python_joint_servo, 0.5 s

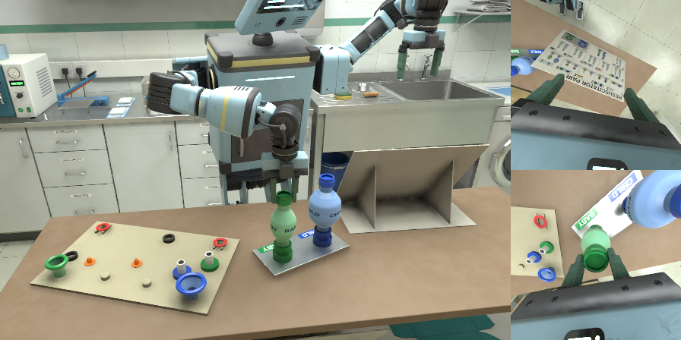R joints 112 23 -105 86 102 -80 74, 502 -101 206, 0 0 -100, 23 97 0, 42. L joints 8 130 22 104 133 -95 25, 339 391 462, 0 0 -100, 0 100 0, 110. Torso joints 504. Base. Camera 1298 -424 700, -86 27 -43, 30 95 -1
right.servo_j([1.962, 0.394, -1.839, 1.503, 1.775, -1.394, 1.297])
right.gripper.move(0.042)
left.servo_j([0.142, 2.261, 0.390, 1.824, 2.318, -1.654, 0.443])
left.gripper.move(0.110)
torso.move(0.504)
base.move(0.000, 0.000, 0.000)

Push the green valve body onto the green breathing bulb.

right.servo_j([1.934, 0.391, -1.847, 1.494, 1.753, -1.372, 1.294])
right.gripper.move(0.032)
left.servo_j([0.137, 2.265, 0.394, 1.816, 2.319, -1.654, 0.440])
torso.move(0.503)
